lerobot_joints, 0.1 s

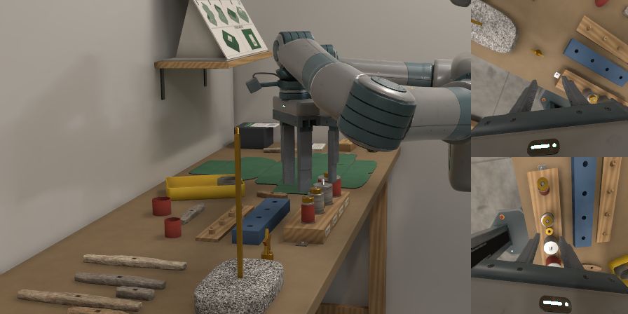R joints 94 -5 -79 105 97 -99 -145, 406 158 905, 0 0 -100, 97 -25 0, 51. L joints 108 74 -86 132 -72 103 -84, 406 381 943, 0 0 -100, 60 -80 0, 65. Torso joints 558. Base. Camera 47 1859 1290, 31 -93 -19, -95 -31 -2
{"right_j1.pos": 94.1, "right_j2.pos": -5.3, "right_j3.pos": -79.3, "right_j4.pos": 104.8, "right_j5.pos": 96.5, "right_j6.pos": -98.6, "right_j7.pos": -144.5, "right_grip.pos": 40, "left_j1.pos": 108.0, "left_j2.pos": 74.2, "left_j3.pos": -86.0, "left_j4.pos": 131.5, "left_j5.pos": -72.1, "left_j6.pos": 102.7, "left_j7.pos": -83.6, "left_grip.pos": 51, "t1.pos": 557.7, "forward.pos": 0.0, "left.pos": 0.0, "turn_left.pos": 0.0}

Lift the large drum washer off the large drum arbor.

{"right_j1.pos": 94.0, "right_j2.pos": -1.7, "right_j3.pos": -78.4, "right_j4.pos": 108.9, "right_j5.pos": 97.5, "right_j6.pos": -99.3, "right_j7.pos": -144.0, "right_grip.pos": 42, "left_j1.pos": 108.0, "left_j2.pos": 74.1, "left_j3.pos": -86.0, "left_j4.pos": 131.5, "left_j5.pos": -72.1, "left_j6.pos": 102.7, "left_j7.pos": -83.6, "left_grip.pos": 51, "t1.pos": 557.6, "forward.pos": 0.0, "left.pos": -0.1, "turn_left.pos": 0.0}
